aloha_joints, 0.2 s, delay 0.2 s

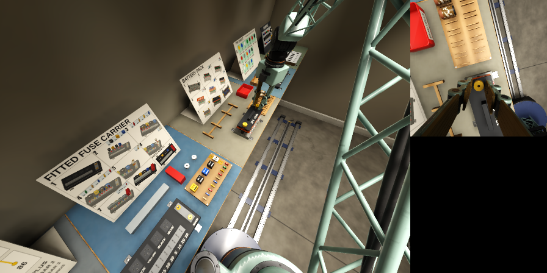R joints -26 40 93 0 47 49, 772 359 964, 0 0 -100, -39 -92 0, 34. Torso joints 92. Base. Camera 41 252 1513, 50 34 -80, 57 -82 0
[-0.449, 0.694, 1.629, 0.005, 0.817, 0.848, 0.20, 0.092, 0.000, 0.000, 0.000]

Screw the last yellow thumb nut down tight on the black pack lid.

[-0.449, 0.695, 1.627, 0.006, 0.821, 0.204, 0.20, 0.092, 0.000, 0.000, 0.000]
